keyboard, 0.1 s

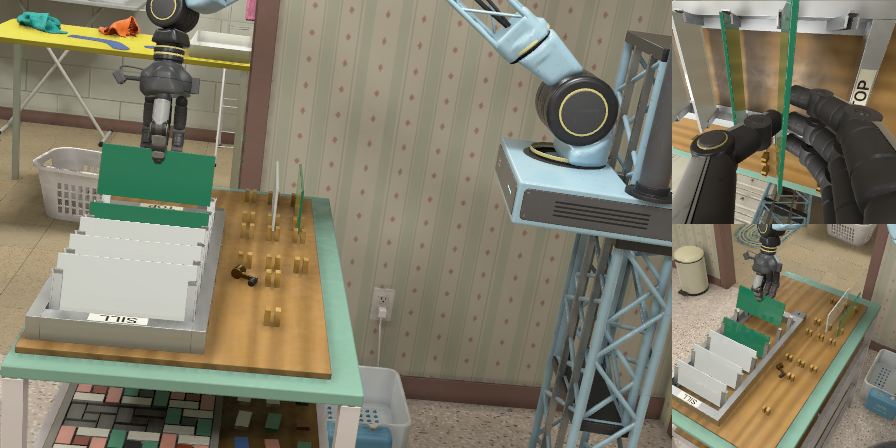R -287 480 1746, 2 96 -27, -6 27 96, 0, tips 0 -12 175, 30 11 178, 0 11 178, -30 10 179. Camera 679, 4 32 95, 99 -13 0

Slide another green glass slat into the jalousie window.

> d1 f4 s1 j1
